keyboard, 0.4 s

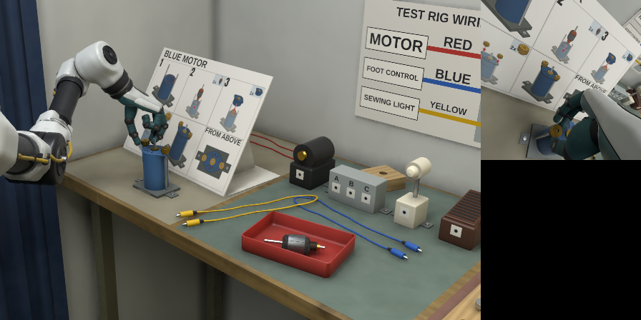R -214 498 1356, 0 100 0, 89 0 46, 22, tips 14 28 124, 24 65 125, 6 64 125, -10 40 60, -22 41 54. Base. Camera 1477, 1 38 93, 100 -2 0

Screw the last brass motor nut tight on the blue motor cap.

> d1 q47 x9 thumb 1 5 0 index 0 -5 0 middle 0 -5 0 ring 0 0 4 little 1 -2 5
